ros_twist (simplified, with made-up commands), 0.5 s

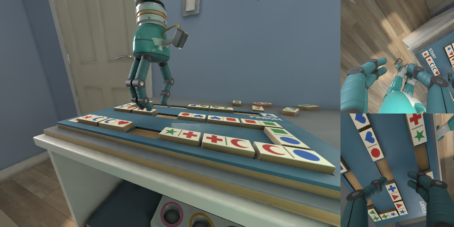R 445 72 75, 0 0 -100, -85 53 0, 44, tips 0 -31 146, 12 30 147, -12 30 147. L 345 391 217, 0 0 -100, 60 -80 -1, 45, tips 0 31 145, 12 -30 147, -12 -30 147. Base. Head 6 17. Camera 180 9 126, 95 10 -30, 10 -99 0

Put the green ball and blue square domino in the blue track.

right_twist: {linear: {x: 0.170, y: -0.208, z: 0.000}, angular: {x: 0.00, y: 0.00, z: -0.98}}
right_gripper: {position: 0.044}
right_thumb: {thumb_x: 0.000, thumb_y: 0.000, thumb_z: 0.000}
right_index: {index_x: 0.000, index_y: 0.000, index_z: 0.000}
right_middle: {middle_x: 0.000, middle_y: 0.000, middle_z: 0.000}
left_twist: {linear: {x: 0.000, y: 0.000, z: 0.000}, angular: {x: 0.00, y: 0.00, z: 0.00}}
left_gripper: {position: 0.045}
left_thumb: {thumb_x: 0.000, thumb_y: 0.000, thumb_z: 0.000}
left_index: {index_x: 0.000, index_y: 0.000, index_z: 0.000}
left_middle: {middle_x: 0.000, middle_y: 0.000, middle_z: 0.000}
cmd_vel: {linear: {x: 0.000, y: 0.000}, angular: {z: 0.000}}
head: {pan: 0.00, tilt: 0.00}
